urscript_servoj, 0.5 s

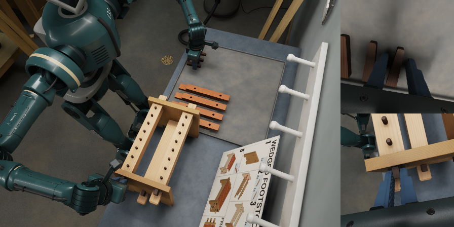R joints 39 92 -38 97 121 -88 -85, 364 -428 1008, 0 49 -87, 100 0 0, 11. L joints 59 59 -77 115 69 -83 55, 390 253 838, 1 0 -100, -1 -100 0, 30. Torso joints 401. Base. Camera 663 -594 1863, -24 46 -86, 93 37 -7
servoj([0.6850, 1.6061, -0.6685, 1.6912, 2.1054, -1.5320, -1.4806]) # right
rq_move(230) # right
servoj([1.0211, 1.0296, -1.3502, 2.0004, 1.2053, -1.4544, 0.9556]) # left
rq_move(185) # left
set_torso([0.401])
set_base([0.000, 0.000, 0.0000])

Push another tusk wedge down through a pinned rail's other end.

servoj([0.6859, 1.6025, -0.6675, 1.6878, 2.1029, -1.5345, -1.4807]) # right
rq_move(195) # right
rq_move(255) # left
set_base([0.000, 0.000, 0.0001])
